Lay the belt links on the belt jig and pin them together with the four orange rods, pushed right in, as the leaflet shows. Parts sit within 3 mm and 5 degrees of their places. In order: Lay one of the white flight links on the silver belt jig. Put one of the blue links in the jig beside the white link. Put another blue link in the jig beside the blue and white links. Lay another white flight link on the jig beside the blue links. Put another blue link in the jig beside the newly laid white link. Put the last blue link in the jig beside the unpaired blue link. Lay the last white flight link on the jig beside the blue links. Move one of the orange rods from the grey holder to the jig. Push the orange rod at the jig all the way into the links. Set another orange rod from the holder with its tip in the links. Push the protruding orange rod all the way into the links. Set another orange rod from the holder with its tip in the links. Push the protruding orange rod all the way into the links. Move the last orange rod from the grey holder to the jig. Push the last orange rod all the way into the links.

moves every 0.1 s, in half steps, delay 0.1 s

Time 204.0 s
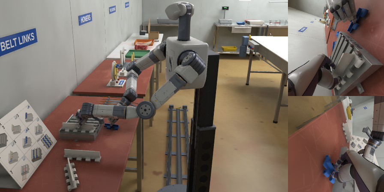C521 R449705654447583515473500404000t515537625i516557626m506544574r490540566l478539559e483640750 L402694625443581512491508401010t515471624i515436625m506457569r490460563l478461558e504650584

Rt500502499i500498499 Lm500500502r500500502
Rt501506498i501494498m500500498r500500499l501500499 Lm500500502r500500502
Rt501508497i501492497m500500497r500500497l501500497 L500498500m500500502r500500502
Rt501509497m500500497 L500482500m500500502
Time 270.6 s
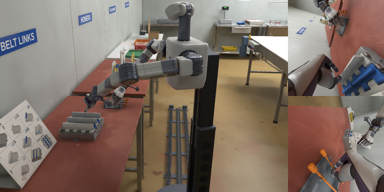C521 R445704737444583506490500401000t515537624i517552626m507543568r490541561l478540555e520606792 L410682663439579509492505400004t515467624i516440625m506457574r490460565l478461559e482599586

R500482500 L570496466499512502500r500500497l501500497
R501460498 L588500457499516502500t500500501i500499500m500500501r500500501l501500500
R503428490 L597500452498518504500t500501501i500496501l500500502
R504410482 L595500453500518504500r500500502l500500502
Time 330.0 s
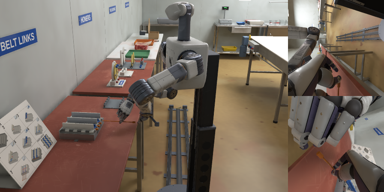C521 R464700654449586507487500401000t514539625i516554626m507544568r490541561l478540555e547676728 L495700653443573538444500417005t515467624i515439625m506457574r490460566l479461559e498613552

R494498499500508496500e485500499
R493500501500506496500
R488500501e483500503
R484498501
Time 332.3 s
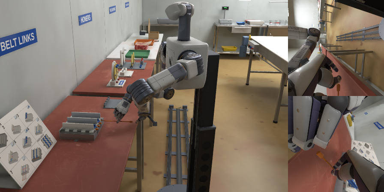C521 R459699655453588509481500402000t515539625i516554626m507544568r490541561l478540555e541676728 L491699654443573538444500417005t515467624i515439625m506457574r490460566l479461559e498612552

R497500501 L476498504
R491500500 L481498502
R486500502 L479500501
R481500502 L478502500
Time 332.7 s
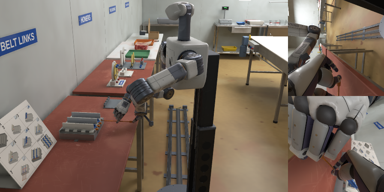C521 R459699655453588509481500402000t515539625i516554626m507544568r490541561l478540555e540676728 L486699655444573539444500417003t516466624i515439625m506457574r490460566l479461559e497612553

R477500502t500505498i501495498 L477500502t498503501
R474500503t500502500i500498500 L472500502t497504501
R470500503t500499500i500501500 L470500503t497505501
R467492504t500497500i500503500 L465500503t496505501
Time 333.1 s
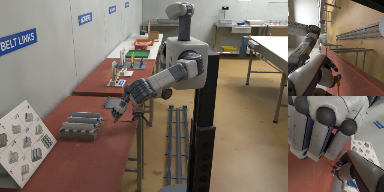C521 R454699655453588509481500402000t515539625i516554626m507544568r490541561l478540555e535676728 L481699655444573539444500417002t517464624i515439625m506457574r490460566l479461559e497612554

R466484506t500499500i500501500 L461502503t496506501
R467474517t500496500i500504500m500500501r500500501 L454502504t496505501
R472466535t500486499i499514499m500500503r500500502l500500502 L452502503
R483464556t500478499i499523499m500500505r500499503l501499503e489490537 L442502505t501499500
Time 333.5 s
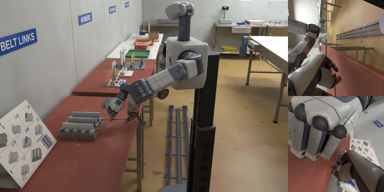C521 R447695658453588509481500402000t515536625i516557626m507544568r490541561l478540555e529675730 L472699656444573538444500417008t513470625i515439625m506457574r490460566l479461559e496613555

R494468575t500482499i499519499m500500502r500499503 L432502507t502497499
R507476590m499500502r500500502l501499502 L428500507
R515478601m499500502r500500502l500500502 L428500507
R518478605e539468584 L429500508t500498500
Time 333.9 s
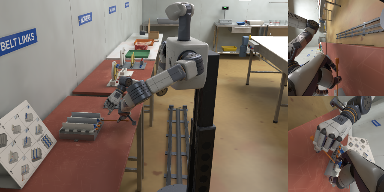C521 R447689675453588509481500402029t515517624i515578625m506544572r490540564l479539558e532670745 L458700657444573538444500417006t515468624i515439625m506457574r490460566l479461559e495616559

R519478605 L429498508
R519480605 L432498507
R519480603 L439500506t499499500e490516529
R517482593 L454500504e494516522
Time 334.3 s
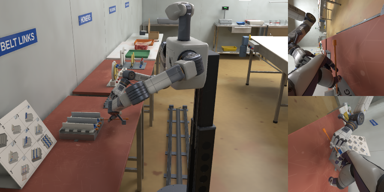C521 R451685694453588509481500402030t515516624i515578625m506544574r490540566l479539560e539664758 L445700659444573538444500417005t516467624i515439625m506457574r490460566l479461559e493618564

R513484578 L470500503e497510514
R509490554 L487500500
R506494532 Lt498499500
R502498514
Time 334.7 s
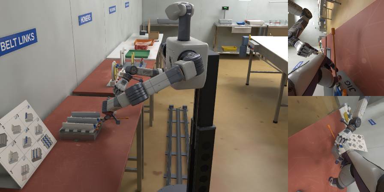C521 R454681712453588509481500402030t515516624i515578625m506544574r490540566l479539560e548654770 L438700660444573538444500417004t516467625i515439625m506457574r490460566l479461559e492621568

hold
Lt498500499
hold
Lt498506499i499495500
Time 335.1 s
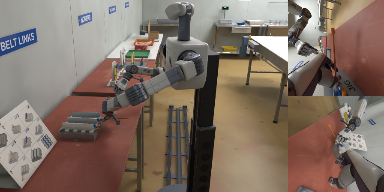C521 R454681713453588509481500402030t515516624i515578625m506544574r490540566l479539560e548653771 L438700659444573538444500417004t515466624i515439625m506457574r490460566l479461559e492621567

L501498498t499508500
L500500496t499508500
L502502492i500498500
L504502488t500501500
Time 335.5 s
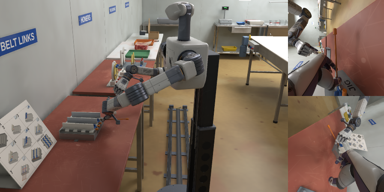C521 R454681713453588509481500402030t515516624i515578625m506544574r490540566l479539560e548653771 L438700659443573538444500417013t514473624i515435625m506457574r490460566l479461559e492621567

L505500489t501499500
L504500491t501498500
L503498495
L502494496
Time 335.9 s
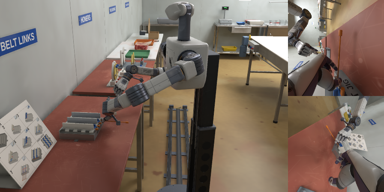C521 R454681713453588509481500402030t515516624i515578625m506544574r490540566l479539560e548653771 L439700657443573538444500417014t514474624i515434625m506457574r490460566l479461559e493621565

L505482498
L507472499t500497500i500504500
L513470500
L521478499t500497500i500504500
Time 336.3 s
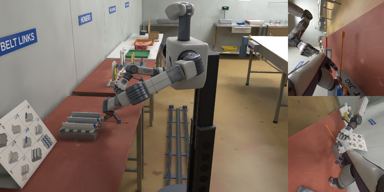C521 R454681713453588509481500402030t515516624i515578625m506544574r490540566l479539560e548653771 L440696656443573538444500417012t515473624i515435625m506457574r490460566l479461559e493618563

L538490499t500497500
L559496498t500497500
L584500497t500499500i500503499r500500499
L599502498t501498500i501504499m500500497r500500497l500500498
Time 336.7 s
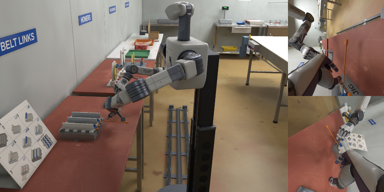C521 R454681713453588509481500402030t515516624i515578625m506544574r490540566l479539560e548653771 L448694656443573538444500417006t515469624i515438625m506457574r490460566l479461559e494613559

L608502498t501500500i500501500m499500500r499500500l500501500
L608502498t500497500i500502500m500500498r500500499l500500499
L599502498t499501501i499497501m500500502r500500502l500500501
L583504499t500497499i500502499m501500500r500499500
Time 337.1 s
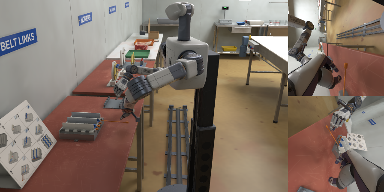C521 R454681713453588509481500402030t515516624i515578625m506544574r490540566l479539560e548653771 L470694655443573538444500417004t516467624i516441625m506457573r490460565l479461559e496608554

R500500500 L563512500t500501500i500498500m500500502r500500501
L545522500
L527526500t500501501
L513524500
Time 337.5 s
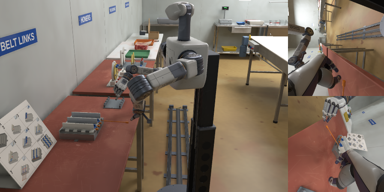C521 R454681713453588509481500402030t515516624i515578625m506544574r490540566l479539560e548653771 L484696655443573538444500417004t515467624i516440625m506457574r490460566l478461559e496608553

L504514500
L502506501
hold
hold
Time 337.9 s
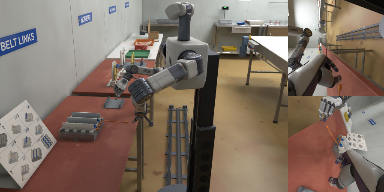C521 R454681713453588509481500402030t515516624i515578625m506544574r490540566l479539560e548653771 L486699655443573538444500417004t515467625i516440625m506457575r490460566l478461559e497612553

L495502502
L487504503
L483506503
L480508504
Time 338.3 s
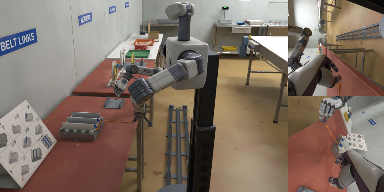C521 R454681713453588509481500402030t515516624i515578625m506544574r490540566l479539560e548653771 L485700655444573538444500417004t515467625i516440625m506457575r490460566l478461559e497612553

L480506504
L483502503
L479500501
L475498501
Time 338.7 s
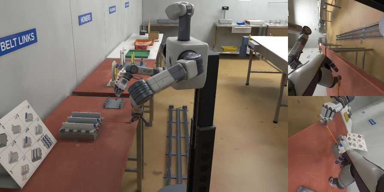C521 R454681713453588509481500402030t515516624i515578625m506544574r490540566l479539560e548653771 L480701656444573539444500417003t516465624i516440625m506457575r490460566l478461559e497614554

L466498501
L457496501t497505501
L450496502t495507501
L448496501t494509501
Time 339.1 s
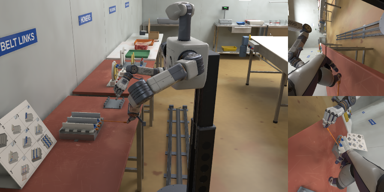C521 R454681713453588509481500402030t515516624i515578625m506544574r490540566l479539560e548653771 L474700656444573539444501417000t519461623i516440625m506457575r490460566l478461559e497614555

L456496503t493510502
L462496501t491513503
L477500502t491512502
L487500500t492511502
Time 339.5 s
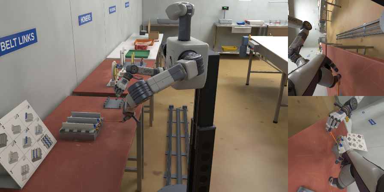C521 R454681713453588509481500402030t515516624i515578625m506544574r490540566l479539560e548653771 L468700657444573538444500417003t516465624i516439625m506457575r490460566l478461559e496614556

Lt493510502
hold
R500500500
Lt497505500
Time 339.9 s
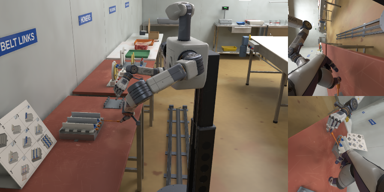C521 R455681713453588509481500402030t515516624i515578625m506544574r490540566l479539560e548653771 L468700657444573539444500417008t513470625i516439625m506457575r490460566l478461559e496614556

Lt498504500
L496500500t498503500
L501500498
L504500497t499502500
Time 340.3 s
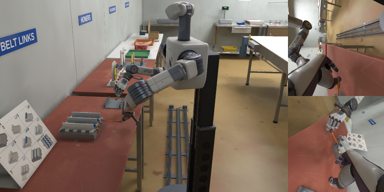C521 R454681713453588509481500402030t515516624i515578625m506544574r490540566l479539560e548653771 L468700657444573538444500417008t513470625i516439625m506457575r490460566l478461559e496614556

L505500498
L505498498t501500500
Lt502497500
L497500501t503496500
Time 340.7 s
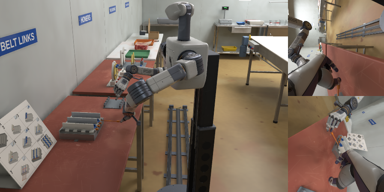C521 R454681713453588509481500402030t515516624i515578625m506544574r490540566l479539560e548653771 L469700656444573538444500417009t512472625i516439625m506457575r490460566l478461559e496614555

L490500502t502496500
L483500503
L477500502
L468500502
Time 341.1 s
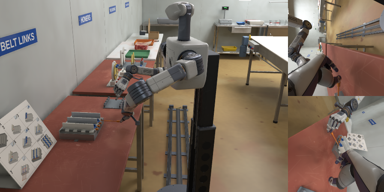C521 R454681713453588509481500402030t515516624i515578625m506544574r490540566l479539560e548653771 L466700657444573539444500417003t516466624i516439625m506457575r490460566l478461559e496614556

L454500502
L443500503t497505501
L435500506t495507501
L430500506t494509501
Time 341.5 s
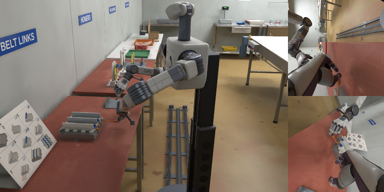C521 R455681713453588509481500402030t515516624i515578625m506544574r490540566l479539560e548653771 L458700657444573539444501417000t519461623i516439625m506457575r490460566l478461559e495616558

L428500505t493511502e493520523
L430500506t492512502e492520525
L435500506t492512502e491516527
L443500503t491512502e492514525
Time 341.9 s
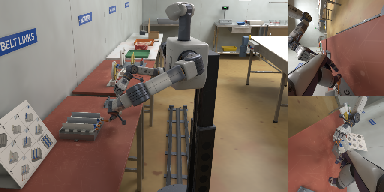C521 R455681713453588509481500402030t515516624i515578625m506544574r490540566l479539560e548653771 L445700659444573539444501417001t518464623i516439625m506457575r490460566l478461559e494619563

L457500501
L470500501t493510502
hold
hold
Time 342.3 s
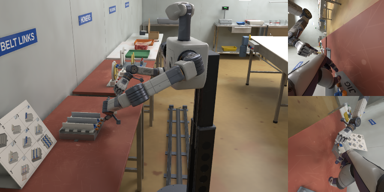C521 R454681713453588509481500402030t515516624i515578625m506544574r490540566l479539560e548653771 L439700660444573539444501417004t515467624i516439625m506457575r490460566l478461559e492621567

Lt493509502
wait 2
L486500497
hold
L485500499
L485500499t493510500
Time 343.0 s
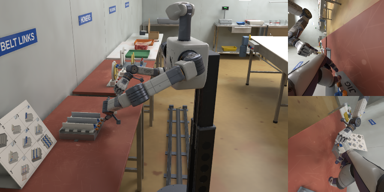C521 R455681713453588509481500402030t515516624i515578625m506544574r490540566l479539560e548653771 L439700660444573539444501417003t515466625i516439625m506457575r490460566l478461559e492621567

Lt493511500
hold
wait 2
L504494491t492512502
L523488480t492520501i499492501
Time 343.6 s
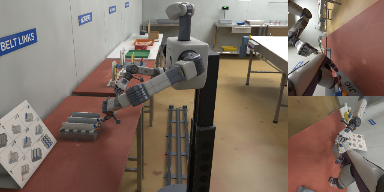C521 R455681713453588509481500402030t515516624i515578625m506544574r490540566l479539560e548653771 L439700660444573539444501417004t515467624i516439625m506457575r490460566l478461559e492621566

L540480464t494530499i499483501
L548472452t499522498i499484500
L552460439t505503499
L551454434t506492500
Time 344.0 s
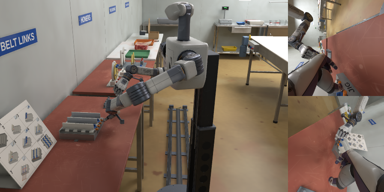C521 R454681713453588509481500402030t515516624i515578625m506544574r490540566l479539560e548653771 L446696653443573538444500417037t508493624i515426626m506457575r490460566l478461559e495616558

L549452428t505490501
L545454431
L540458437
L535464448
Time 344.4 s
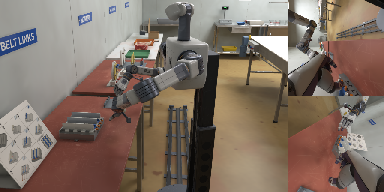C521 R454681713453588509481500402030t515516624i515578625m506544574r490540566l479539560e548653771 L456686638443573538444500417031t514485624i515422625m506457575r490460566l478461559e505606542

L524476465
L515486478
L504494491
hold
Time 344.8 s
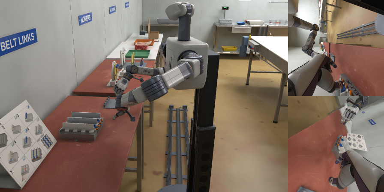C521 R454681713453588509481500402030t515516624i515578625m506544574r490540566l479539560e548653771 L462680629443573539444500417030t515484625i515422625m506457575r490460566l478461559e512601534

hold
hold
hold
hold
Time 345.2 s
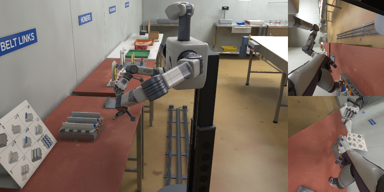C521 R454681713453588509481500402030t515516624i515578625m506544574r490540566l479539560e548653771 L461680629443573538444500417030t515484625i515422625m506457575r490460566l478461559e512601534

hold
hold
hold
hold
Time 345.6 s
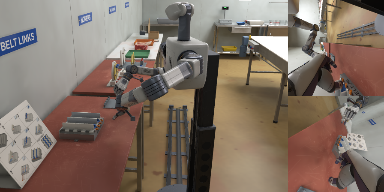C521 R454681713453588509481500402030t515516624i515578625m506544574r490540566l479539560e548653771 L461680629443573538444500417030t515484625i515422625m506457575r490460566l478461559e512601535

hold
hold
hold
hold
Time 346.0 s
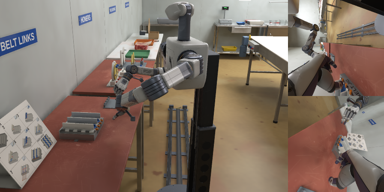C521 R454681713453588509481500402030t515516624i515578625m506544574r490540566l479539560e548653771 L461680629443573538444500417030t515484625i515422625m506457575r490460566l478461559e512601535

done
